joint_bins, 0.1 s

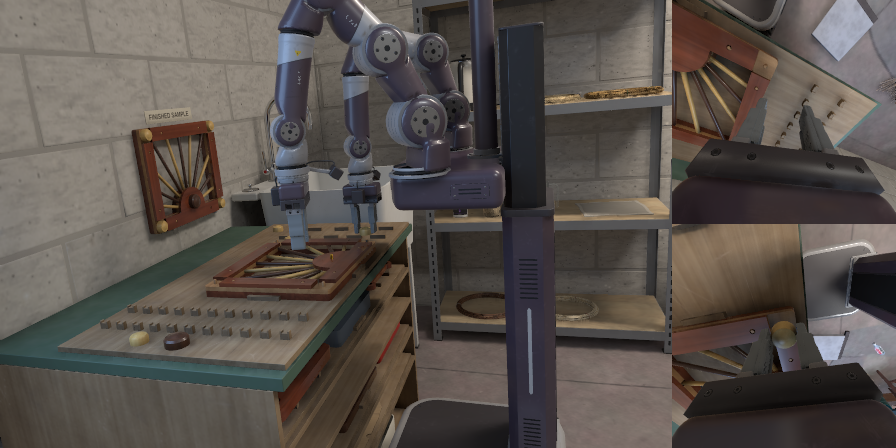R joints -31 16 44 116 0 4 -60, 275 -58 82, -1 0 -100, -100 -2 1, 35. L joints 32 24 5 138 1 12 -16, 287 332 159, 1 0 -100, -30 96 0, 47. Torso joints 690. Base. Camera -188 1314 435, 36 -90 -22, -93 -35 -10

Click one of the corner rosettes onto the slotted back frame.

129 131 132 125 133 123 122 0 128 128 128 128 128 128 128 127 128 128 128 128
